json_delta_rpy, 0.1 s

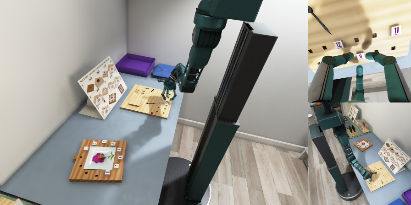R 219 -317 52, 0 1 -100, -72 -70 -1, 36, tips 0 -26 153, 23 13 152, -23 13 152. Base. Camera 148 841 857, 12 -79 -60, -97 -21 9

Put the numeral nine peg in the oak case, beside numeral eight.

{"arm": {"position": {"x": -0.5, "y": -0.2, "z": -7.3}}}
